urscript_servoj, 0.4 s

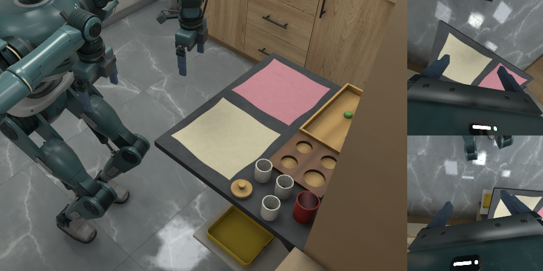R joints 119 43 -87 121 -60 98 -99, 325 -137 249, 0 0 -100, 0 100 0, 110. L joints 111 32 -93 92 108 -98 62, 465 123 223, 0 0 -100, 0 100 0, 110. Torso joints 312. Base. Camera 925 -779 1001, -28 61 -74, 91 42 0
servoj([2.0769, 0.7497, -1.5174, 2.1095, -1.0439, 1.7114, -1.7329]) # right
rq_move(0) # right
servoj([1.9380, 0.5531, -1.6166, 1.6121, 1.8900, -1.7044, 1.0736]) # left
rq_move(0) # left
set_torso([0.312])
set_base([0.000, 0.000, 0.0000])

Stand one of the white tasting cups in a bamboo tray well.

servoj([2.0777, 0.7484, -1.5171, 2.1099, -1.0430, 1.7116, -1.7312]) # right
servoj([1.9384, 0.5550, -1.6161, 1.6141, 1.8905, -1.7042, 1.0740]) # left
set_base([0.035, 0.043, -0.0367])
